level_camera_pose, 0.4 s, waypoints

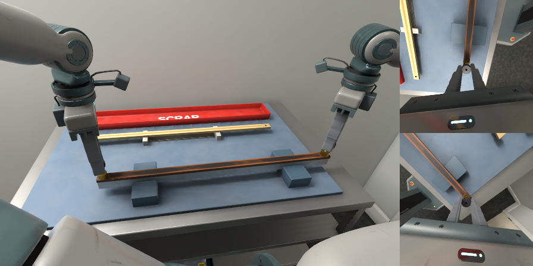R 364 371 494, 0 100 0, 63 0 77, 27. L -221 372 391, 0 100 0, 40 0 -92, 27. Base. Camera 479, 2 58 82, 100 -3 0
R591593374500600500563500577027 L445593348500600500540500408027 B500500500

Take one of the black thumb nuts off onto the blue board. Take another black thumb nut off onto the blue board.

R589594361499600500591501542000 L430594345500600500475500403000
